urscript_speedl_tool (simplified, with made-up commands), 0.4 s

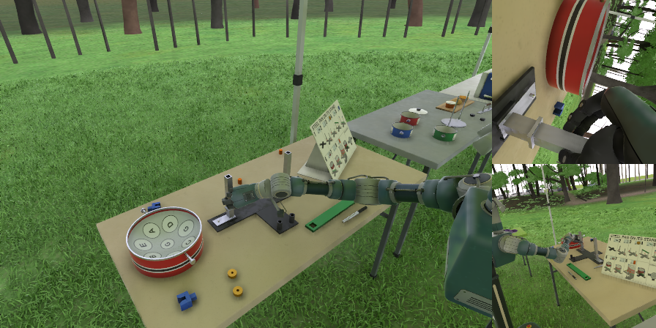R -71 715 912, -55 48 69, -78 1 -63, 17, tips 15 29 124, 23 62 125, 6 61 126, -10 43 56, -22 42 51. Base. Camera 822, -1 52 85, 100 1 0

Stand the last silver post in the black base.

speedl(in_tool([0.003, 0.000, -0.002, 0.00, 0.00, 0.00]), a=5)
rq_move(207)
set_thumb([0.000, -0.037, 0.010])
set_index([0.002, 0.017, 0.004])
set_middle([0.001, 0.022, 0.008])
set_ring([0.000, 0.000, 0.000])
set_little([0.000, 0.000, 0.000])
set_base([0.000, 0.000, 0.000])
